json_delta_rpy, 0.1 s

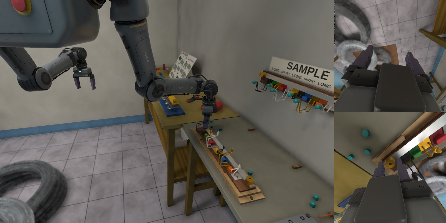R 359 -530 881, 0 0 -100, -99 14 0, 38. L 505 239 1001, 0 0 -100, 0 -100 0, 94. Base. Camera -493 -440 1387, 88 13 -46, 15 -99 0

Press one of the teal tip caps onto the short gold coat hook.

{"right": {"position": {"x": 0.1, "y": -0.5, "z": 0.9}, "rotation": {"roll": 0.3, "pitch": 0.3, "yaw": 12.0}}}
